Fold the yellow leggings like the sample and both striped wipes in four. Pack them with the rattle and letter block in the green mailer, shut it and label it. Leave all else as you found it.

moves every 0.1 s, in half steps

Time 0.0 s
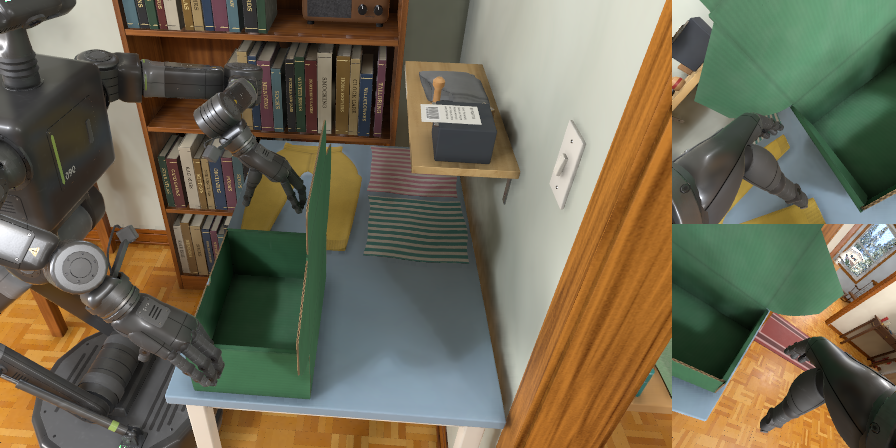C539 R443674376500600500599500486096t515488623i521606624m504606625r487607622l472604602e357578367 L468677483500600500401500514096t515512623i521394624m504394625r487393622l472396602e443645565

R499498503 L499498503
L499490514
L499478531
L501466546
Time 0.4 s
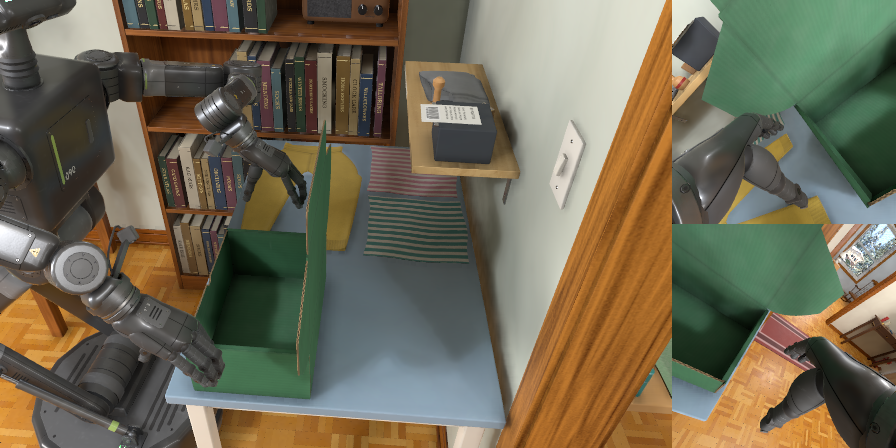C539 R443674376500600500599500486096t515488623i521606624m504606625r487607622l472604602e358578367 L468676485500600500401500514096t515512623i521394624m504394625r487393622l472396602e442644567

L501464550
L501464550
R498496501 L500464548
L502464547
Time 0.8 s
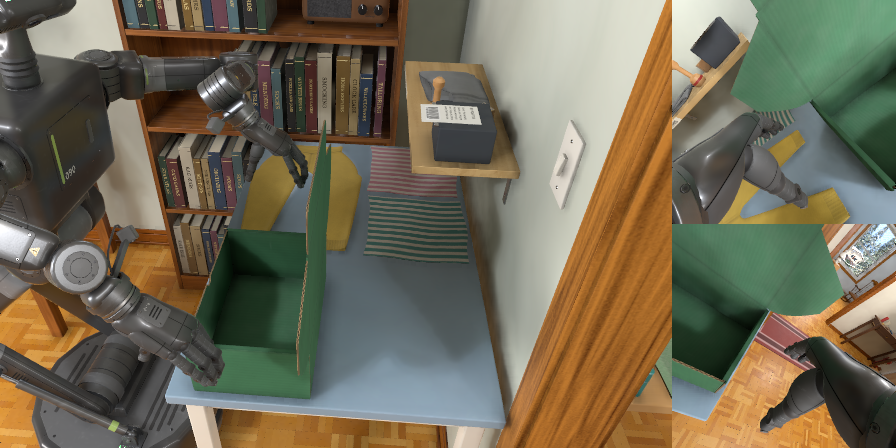C539 R443674377500600500599500486096t515488623i521606624m504606625r487607622l472604602e358578367 L468669495500600500401500514096t515512623i521394624m504394625r487393622l472396602e439641575

L502466547
L508464551
L515460554
L523456556e477476541
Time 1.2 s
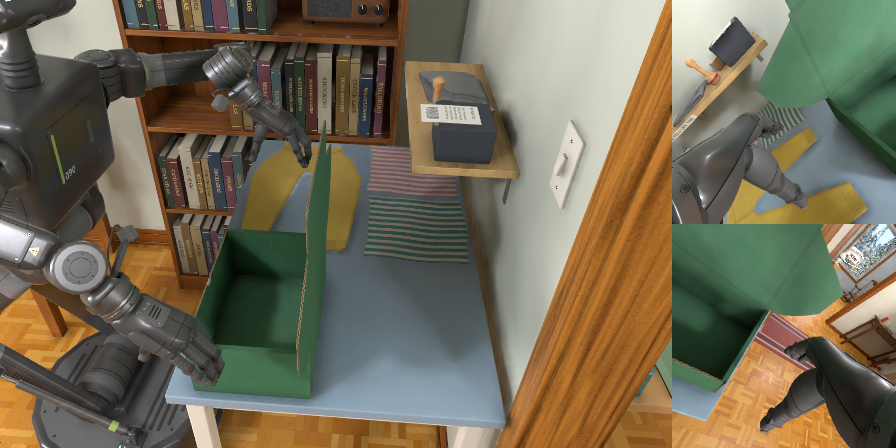C539 R443673377500600500599500486096t515488623i521606624m504606625r487607622l472604602e358578367 L470661505500600500401500514096t515512623i521394624m504394625r487393622l472396602e435638583

L526456557e476476539
L526456557e475478537
L523458556
L523458556
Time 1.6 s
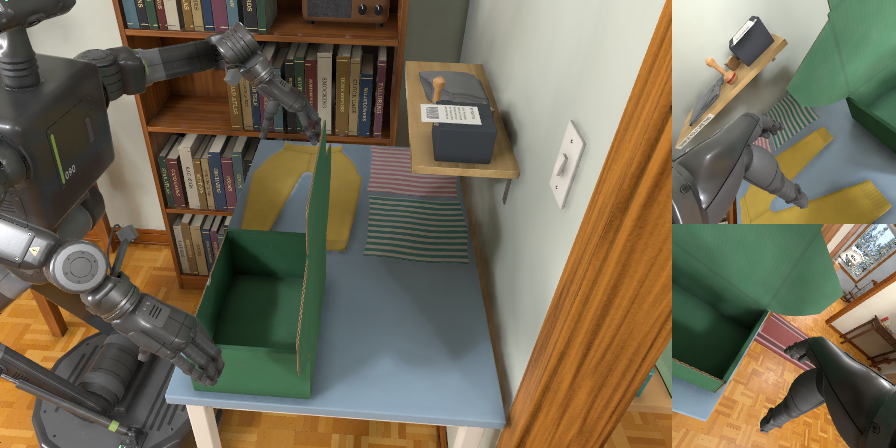C539 R443673377500600500599500486096t515488623i521606624m504606625r487607622l472604602e358578367 L475653516500600500401500515096t515512623i521394624m504394625r487393622l472396602e431633590

L525458555
L525456555
L525458555
L524456553
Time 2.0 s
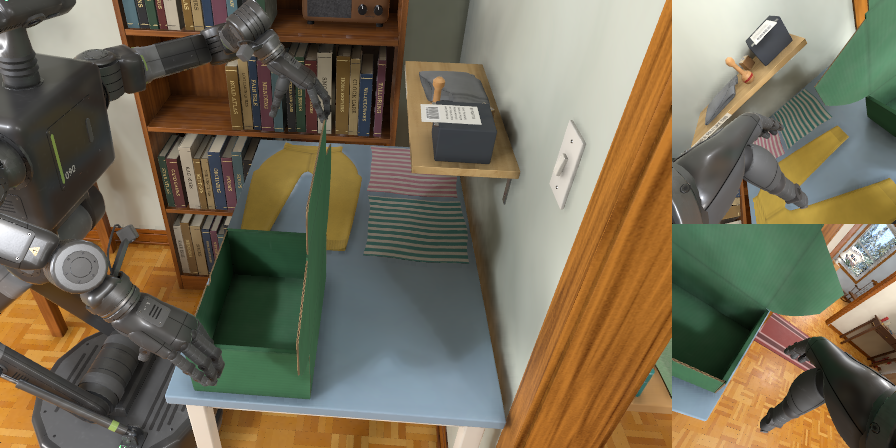C539 R443673377500600500599500486096t515488623i521606624m504606625r487607622l472604602e358578367 L480646526500600500401500514096t515512623i521394624m504394625r487393622l472396602e427631595

L525456555
R498498501 L524456553
L525456555
L523458556
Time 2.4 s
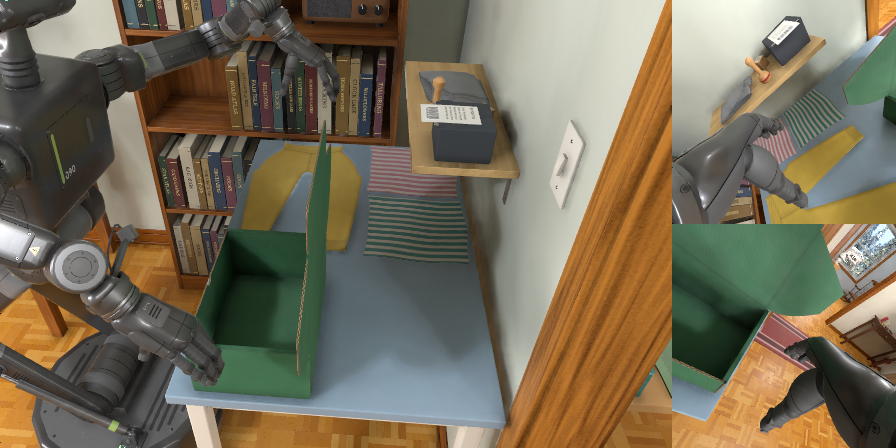C539 R443673377500600500599500486096t515488623i521606624m504606625r487607622l472604602e358578367 L486636538500600500401500514096t515512623i521394624m504394625r487393622l472396602e424628598

L523458556
L525456555
L525456555
L524458553e495478503
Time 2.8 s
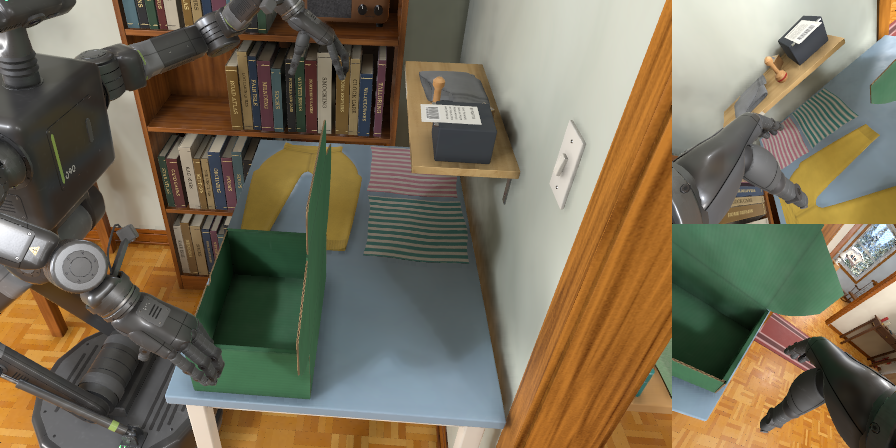C539 R443673377500600500599500486096t515488623i521606624m504606625r487607622l472604602e358578367 L491628549500600500401500514096t515512623i521394624m504394625r487393622l472396602e423625599

L524458553
L524456553
L524458553
L517466541
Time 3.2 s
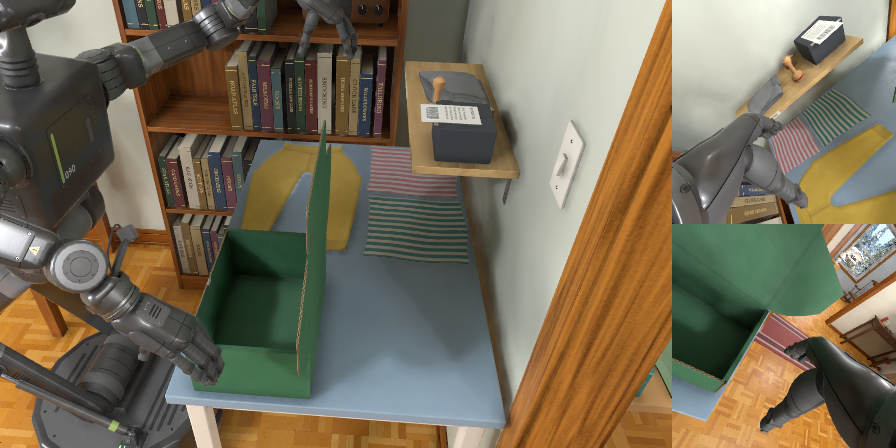C539 R443673377500600500599500486096t515488623i521606624m504606625r487607622l472604602e358578367 L496620559500600500401500514096t515512623i521394624m504394625r487393622l472396602e423621598

L507482521
hold
hold
hold
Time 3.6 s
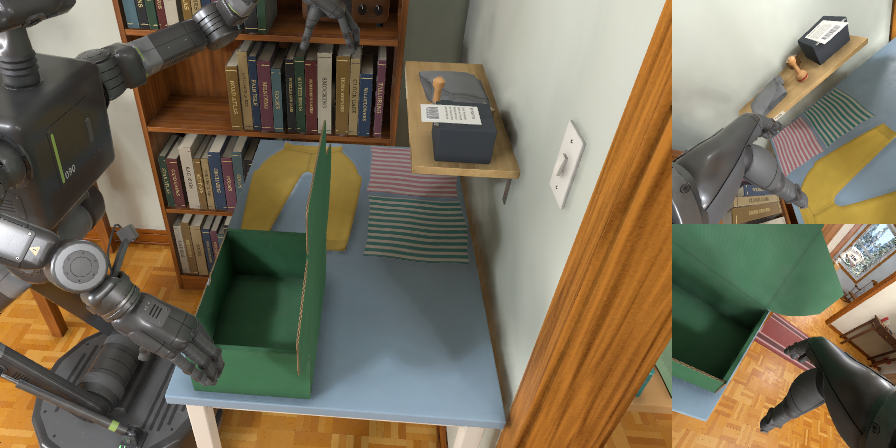C539 R443673377500600500599500486096t515488623i521606624m504606625r487607622l472604602e358578367 L496619561500600500401500514096t515512623i521394624m504394625r487393622l472396602e423620598

hold
L498498501
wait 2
L498500501
L507518512
L518538524
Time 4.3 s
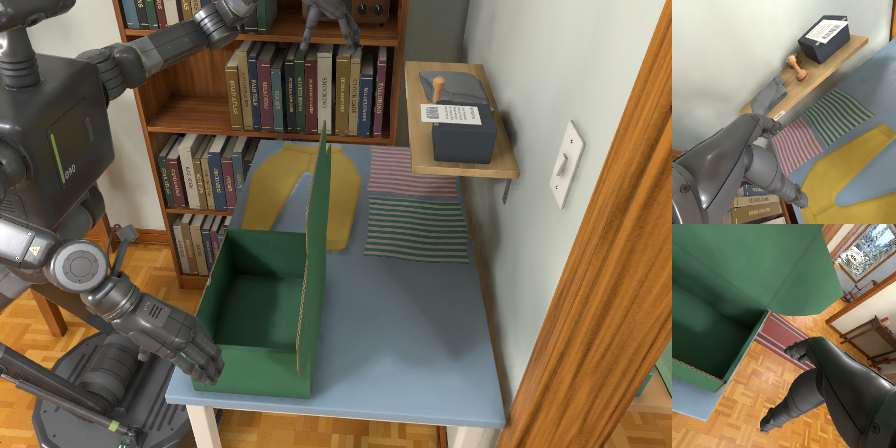C539 R443673377500600500599500486096t515488623i521606624m504606625r487607622l472604602e358578367 L497620561500600500401500514096t515512623i521394624m504394625r487393622l472396602e423621599

L527550531
L528552532
L527552531
L527552531
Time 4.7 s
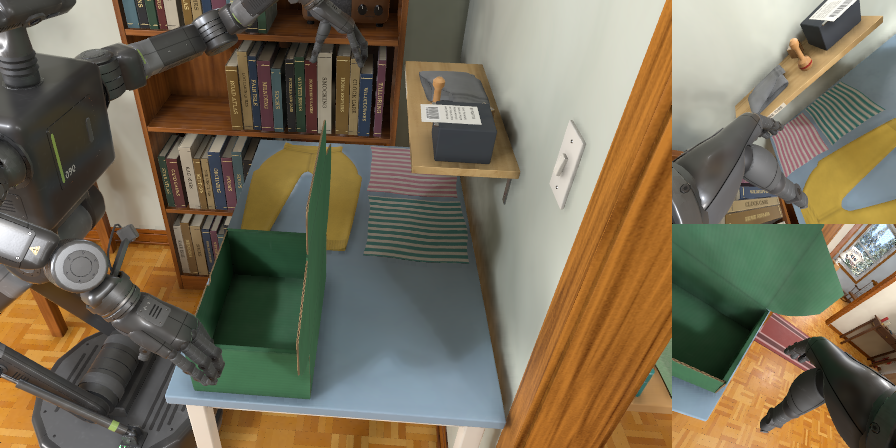C539 R443673377500600500599500486096t515488623i521606624m504606625r487607622l472604602e358578367 L502631568500600500401500514096t515512623i521394624m504394625r487393622l472396602e421626600

L527552531
L527552531
L527550531
L527550531
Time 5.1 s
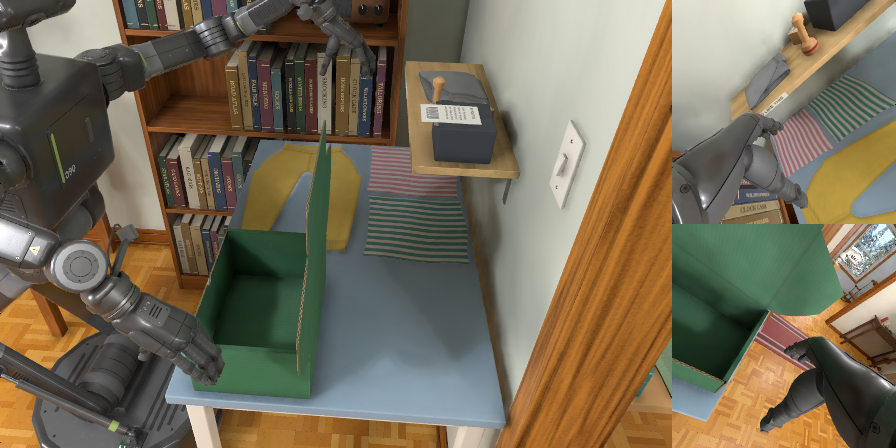C539 R443673377500600500599500486096t515488623i521606624m504606625r487607622l472604602e358578367 L508641574500600500401500514096t515512623i521394624m504394625r487393622l472396602e420630601

L527550531
L526550529
L527552531e500512500
L526552529e502510499
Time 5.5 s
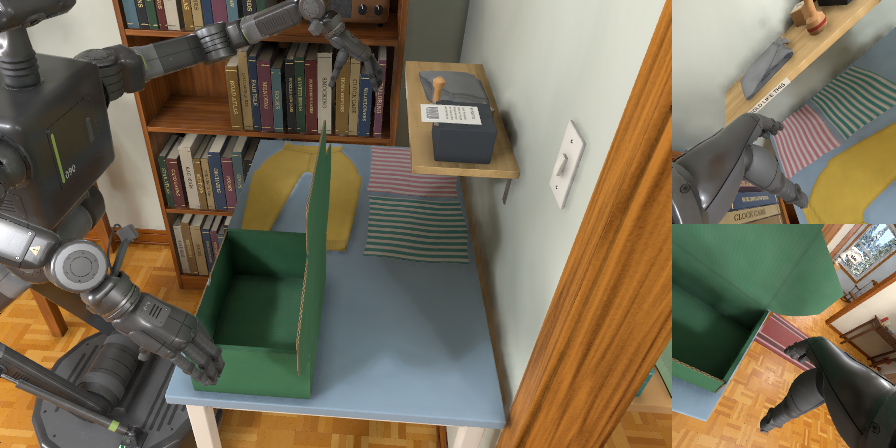C539 R443673377500600500599500486096t515488623i521606624m504606625r487607622l472604602e358578367 L513650579500600500401500514096t515512623i521394624m504394625r487393622l472396602e420633601

L527550531
L525546527
L515530519
L505512509
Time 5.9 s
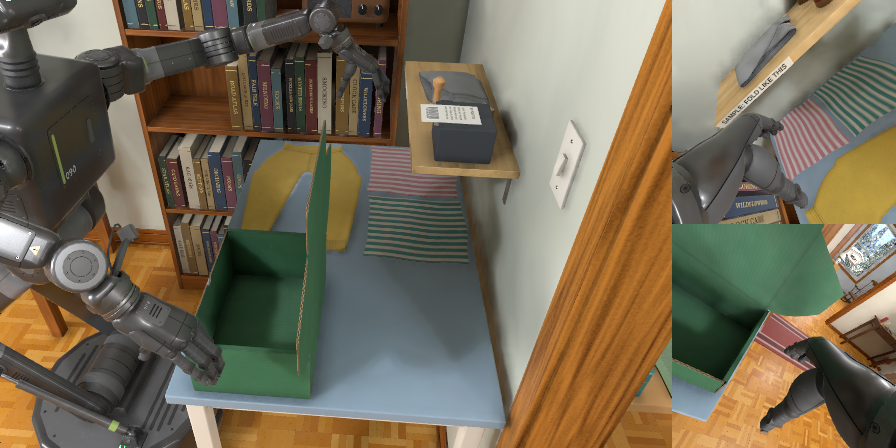C539 R443673377500600500599500486096t515488623i521606624m504606625r487607622l472604602e357578367 L518661585499600500401500514096t515512623i521394624m504394625r487393622l472396602e422635600

L498498501
hold
hold
hold
hold
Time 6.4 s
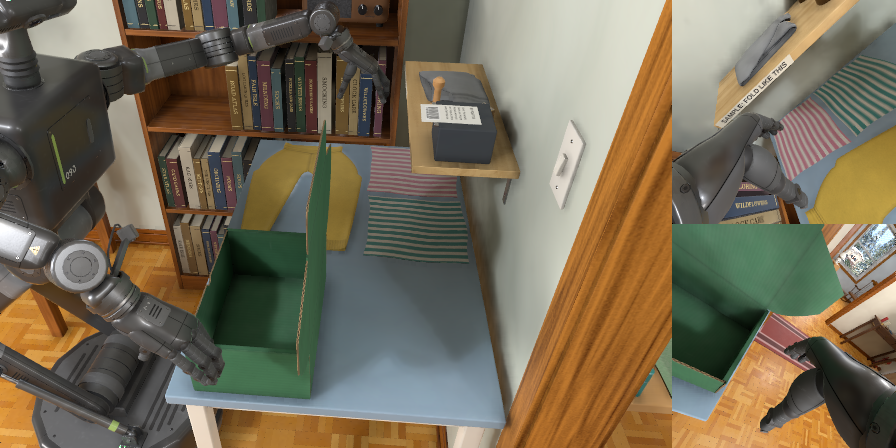C539 R443673377500600500599500486096t515488623i521606624m504606625r487607622l472604602e358578367 L519661585500600500401500514096t515512623i521394624m504394625r487393622l472396602e421635600

Le504512495
Le509528488
L499498498e513534483
Le516536479
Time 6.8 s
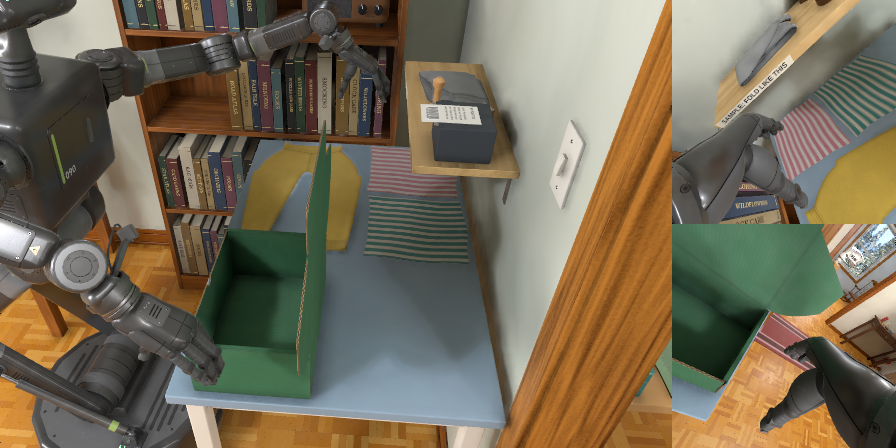C539 R443673377500600500599500486096t515488623i521606624m504606625r487607622l472604602e358578367 L519661585500600500401500514096t515512623i521394624m504394625r487393622l472396602e423640598

Le515538478
Le516538475
Le516536472
Le518534467
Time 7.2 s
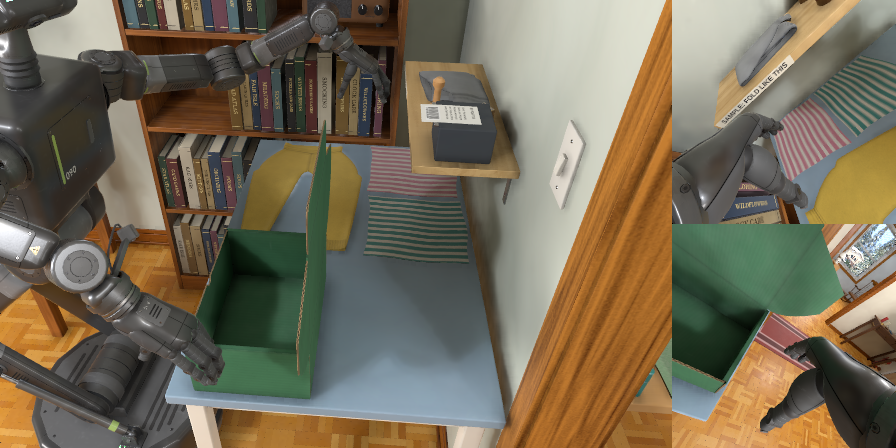C539 R443673377500600500599500486096t515488623i521606624m504606625r487607622l472604602e357578367 L519661585500600500401500514096t515512623i521394624m504394625r487393622l472396602e426647594

Le519534464
Le519532461
Le520530459
Le522524458
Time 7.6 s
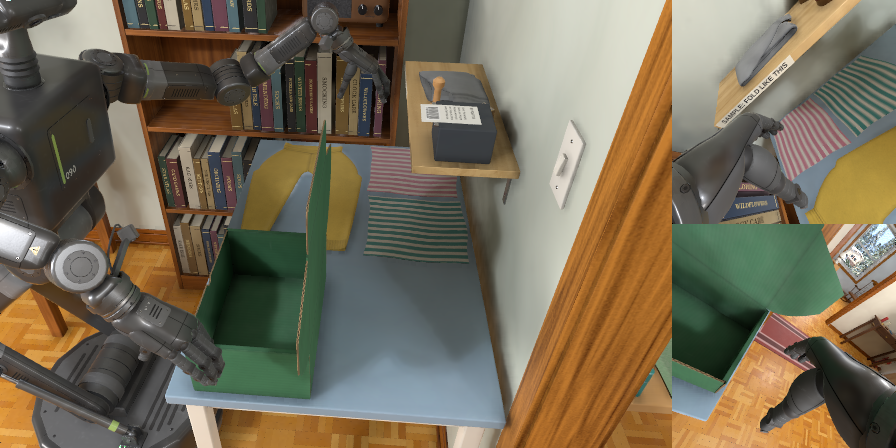C539 R443673377500600500599500486096t515488623i521606624m504606625r487607622l472604602e358578367 L519661585500600500401500514096t515512623i521394624m504394625r487393622l472396602e430653586

Le521522456
Le522518453
Le516512463
hold
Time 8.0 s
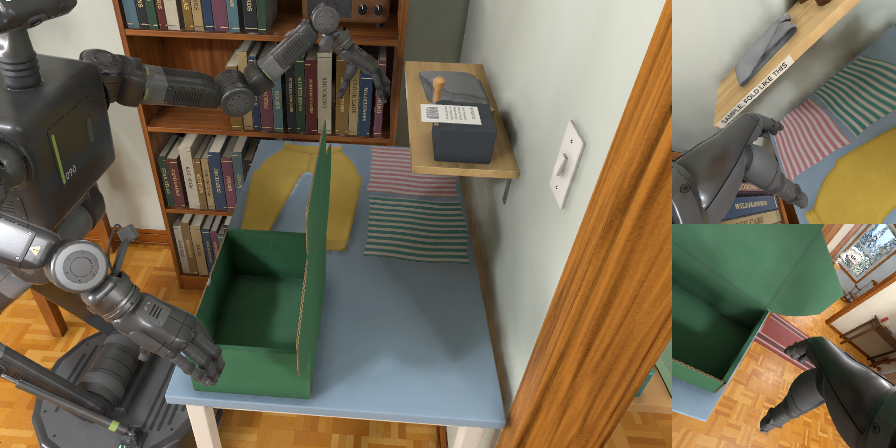C539 R443673377500600500599500486096t515488623i521606624m504606625r487607622l472604602e358578367 L519661585500600500401500514096t515512623i521394624m504394625r487393622l472396602e434657578

hold
hold
hold
R498496497499502498500 L498498501
R496490489499504498500e482510489
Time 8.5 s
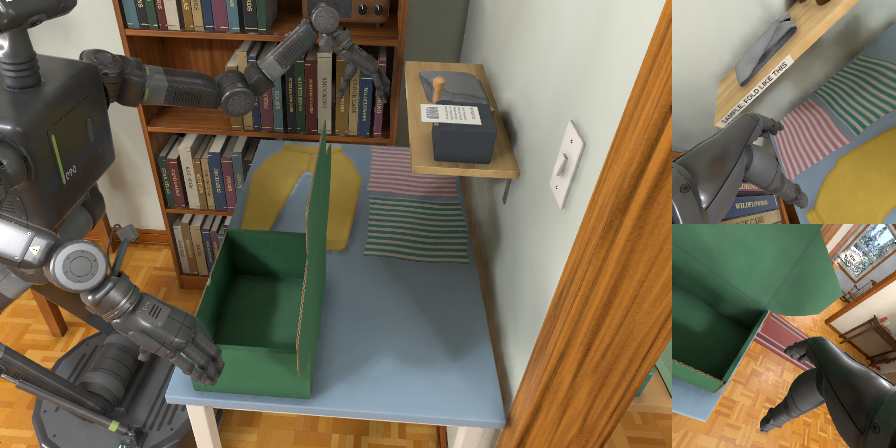C539 R443673376500600500599500485096t515488623i521606624m504606625r487607622l472604602e357578367 L519661585500600500401500514096t515512623i521394624m504394625r487393622l472396602e434657577

R491484480498506497500e469518483
R489478472498510497500e458526475
R485476469498512497500e451536470
R484474468498514497500e444548467
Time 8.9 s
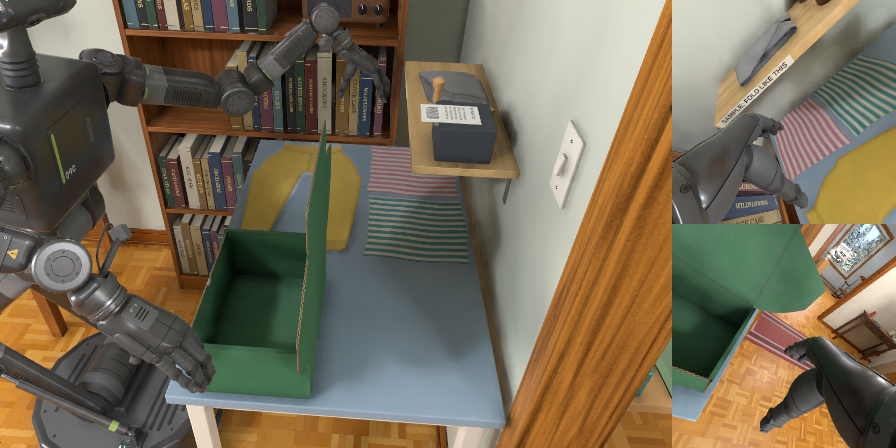C539 R441669371503600499598497478096t515488623i521606624m504606625r487607622l472604602e349583363 L519661585500600500401500514096t515512623i521394624m504394625r487393622l472396602e434657577

R482476469500514496500e443562466
R482476473500512496500e445574465
R482478480501510497500e451586463
R485480490503508501500e463596464
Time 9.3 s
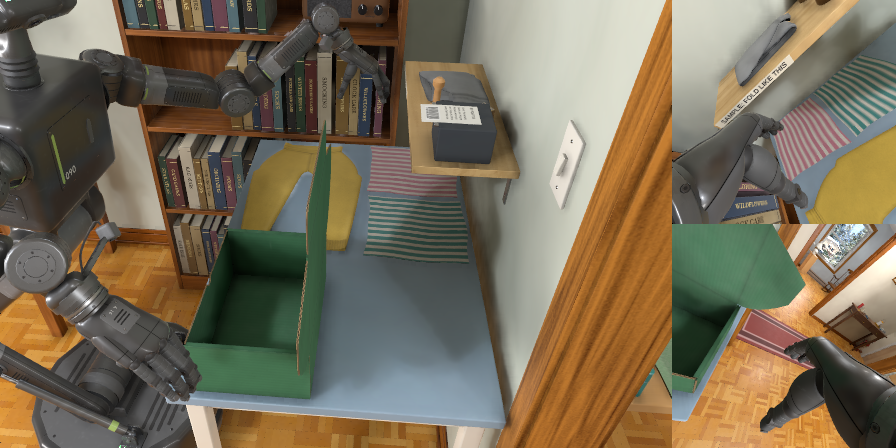C539 R438665366505600499595495470096t515488623i521606624m504606625r487607622l472604602e338597356 L519661585500600500401500514096t515512623i521394624m504394625r487393622l472396602e434657577

R489482501505506501500e478602466
R495482512505502501500e495604471
R499480522504496502500e509598476
R503478530502492503500e526592481
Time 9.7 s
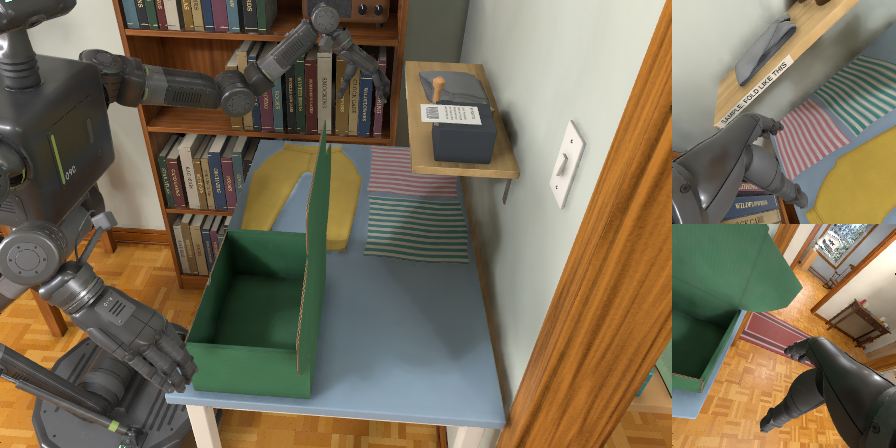C539 R437661368504600502595497470096t515488623i521606624m504606625r487607622l472604602e336616350 L519661585500600500401500514096t515512623i521394624m504394625r487393622l472396602e434657577

R505474536502490503500e541588483
R508472539499488503500e551582489
R508472539498486504500e553566493
R507472537498486504500e554552497
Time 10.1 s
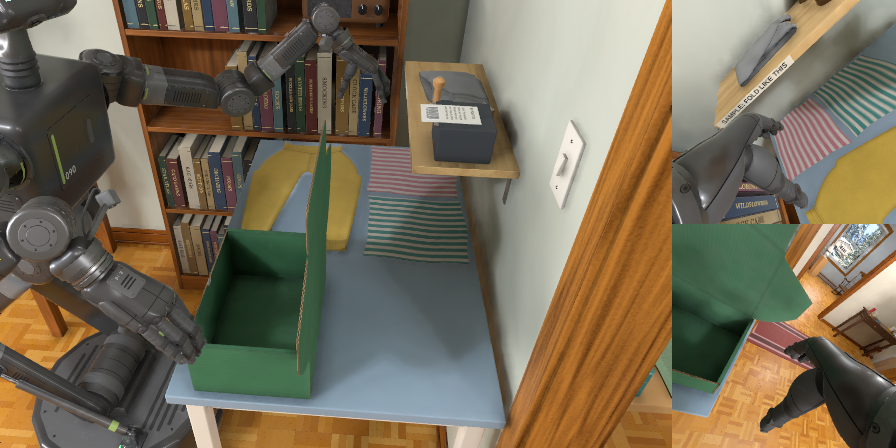C539 R439657375502600502597499477096t515488623i521606624m504606625r487607622l472604602e345632348 L519661585500600500401500514096t515512623i521394624m504394625r487393622l472396602e434657577

R505472536498488504500e550540499
R503476530497490502500e545528502
R501480522497492502500e533518502
R499486514498494501500
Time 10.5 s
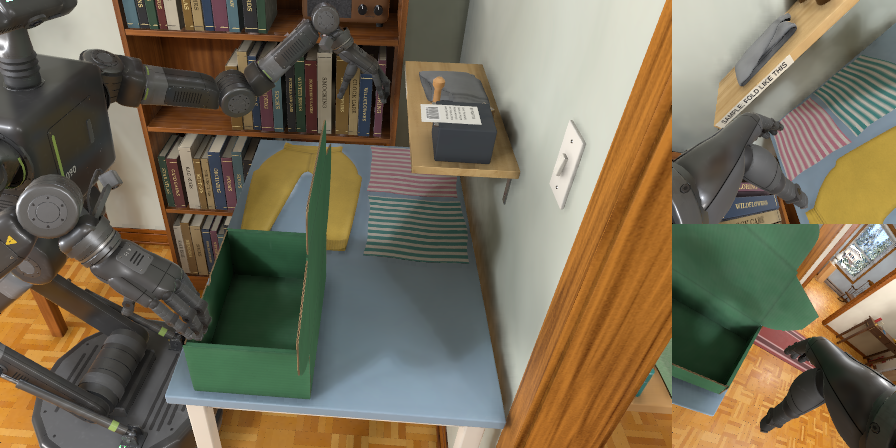C539 R440652381500600500599500485096t515488623i521606624m504606625r487607622l472604602e354638348 L519661585500600500401500514096t515512623i521394624m504394625r487393622l472396602e434657577

R500492507
R499496503
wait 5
R496496500
hold
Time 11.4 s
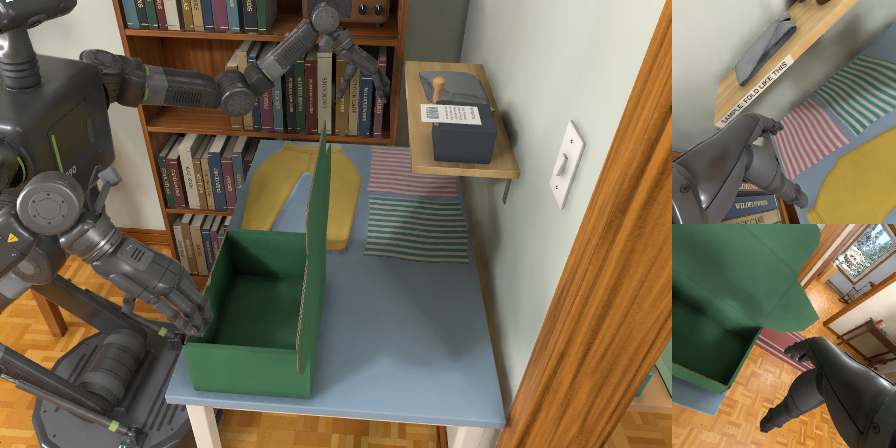C539 R440652382500600500599500485096t515488623i521606624m504606625r487607622l472604602e356639348 L519661585500600500401500514096t515512623i521394624m504394625r487393622l472396602e434657577

hold
hold
hold
L499498498
L500496491 B500502501
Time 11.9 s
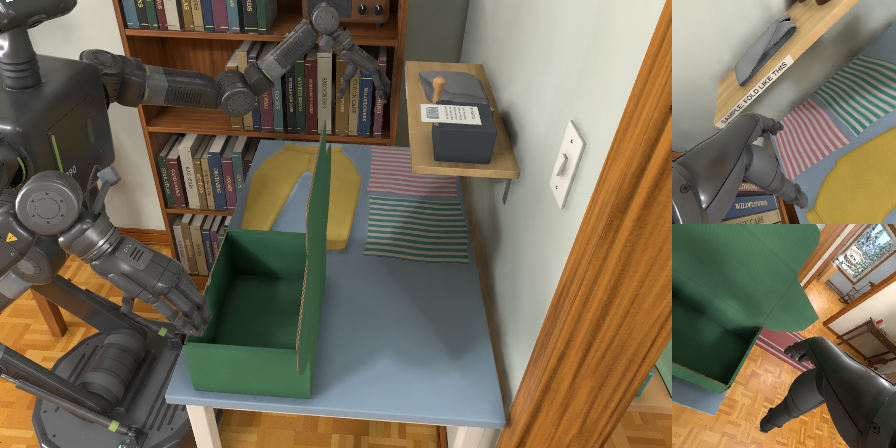C539 R440652382500600500599500485096t515488623i521606624m504606625r487607622l472604602e356638348 L519661585500600500401500514096t515512623i521394624m504394625r487393622l472396602e434657577

L501496486500502500500 B500504503
L504498479 B499506504
L506500474500502500500 B499507505
L505498465499504498500 B499509507
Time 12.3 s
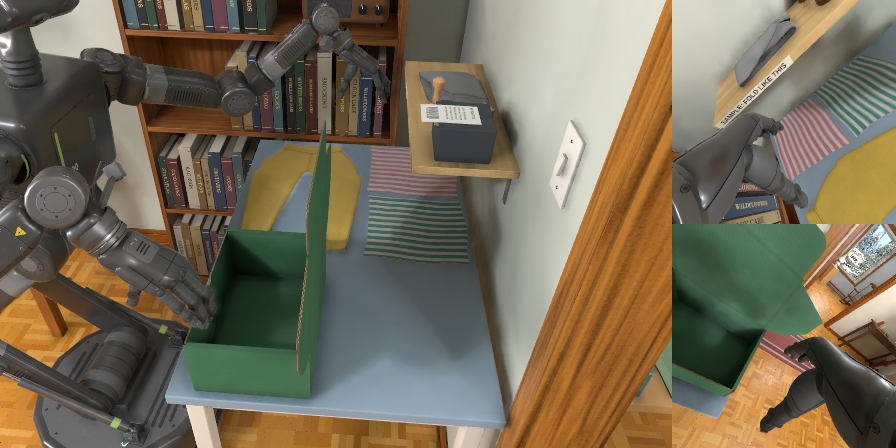C539 R441652385500600500599500486096t515488623i521606624m504606625r487607622l472604602e357638350 L519661585500600500401500514096t515512623i521394624m504394625r487393622l472396602e434657579

L507498459 B499511508
L510500453500504500500 B498512509
L512498449500504500500 B498513509
L511496443500506500500 B498514510
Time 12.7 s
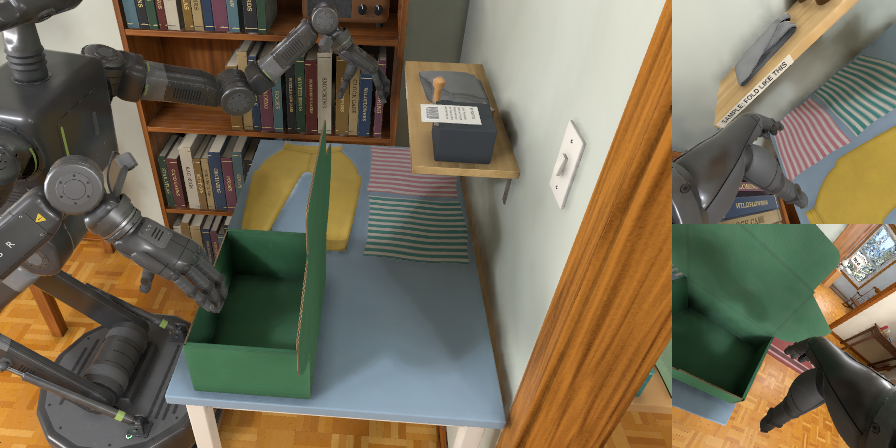C539 R444652393500600500599500489096t515488623i521606624m504606625r487607622l472604602e361638356 L519661585500600500401500515096t515512623i521394624m504394625r487393622l472396602e434658582

L514498439 B498515510
L514500436500504500500 B498516511
L514498436500506500500 B498516512
L513498435 B498516512
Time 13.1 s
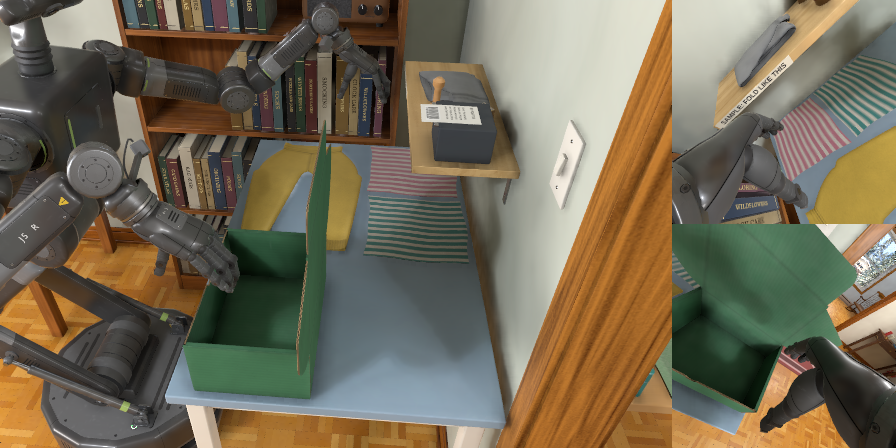C539 R447652404500600500600500493096t515488623i521606624m504606625r487607622l472604602e365638363 L519661585500600500401500515096t515512623i521394624m504394625r487393622l472396602e433658585

L513498435500506500500 B498516512
L512498433499506498500 B498516512
L514496439497506499500 B498516511
L514498439 B498515511
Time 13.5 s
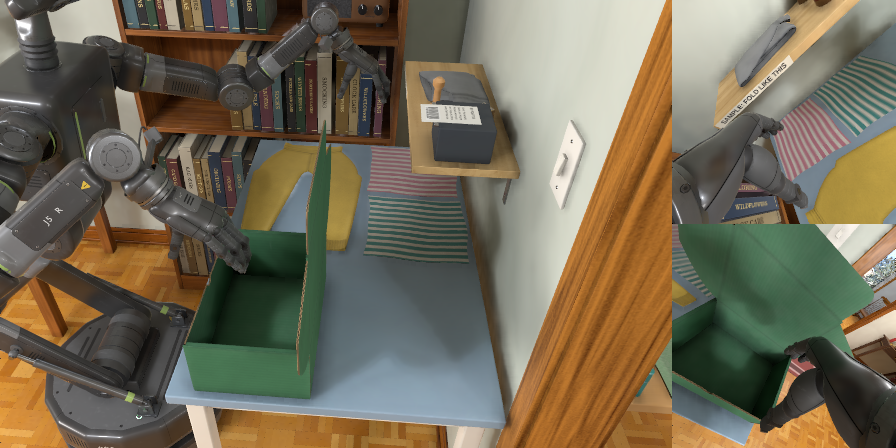C539 R450652414500600500600500496096t515488623i521606624m504606625r487607622l472604602e369638371 L519661585500600500401500515096t515512623i521394624m504394625r487393622l472396602e433658589

L511498443500504500500 B498514510
L510498446500504500500 B498513510
L510496453500504500500 B498512508
L508498458500504500500 B499510507
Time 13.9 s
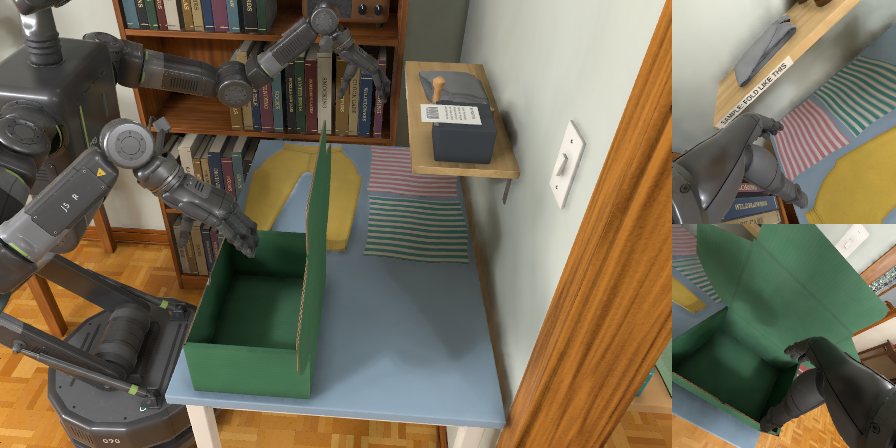C539 R452652422500600500600500499096t515488623i521606624m504606625r487607622l472604602e373638377 L519661585500600500401500515096t515512623i521394624m504394625r487393622l472396602e432657591

L507498464 B499509506
L506498471500502500500 B499507506
L503498477 B499506504
L501498486 B500504503
